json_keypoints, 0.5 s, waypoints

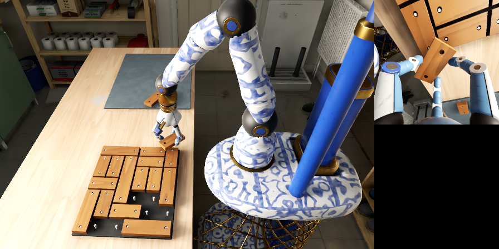R 362 -102 66, 0 -1 -100, 65 -76 1, 56, tips 0 -39 147, 29 19 146, -29 19 146. Base. Camera 273 640 822, 2 -73 -68, -100 -2 -1
{"arm": {"points": [362.3, -100.7, 185.5, 337.8, -72.7, 65.3, 386.8, -130.8, 65.8], "thumb": [0.0, -39.2, 146.7], "index": [28.9, 18.8, 145.8], "middle": [-28.6, 18.8, 145.7]}, "base": [0.0, 0.0, 0.000]}

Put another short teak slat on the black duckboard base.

{"arm": {"points": [380.4, 96.4, 186.2, 373.9, 126.3, 66.2, 387.3, 66.3, 66.3], "thumb": [0.0, -32.4, 144.8], "index": [26.7, 14.8, 145.1], "middle": [-25.6, 14.8, 144.7]}, "base": [0.1, 0.1, 0.000]}
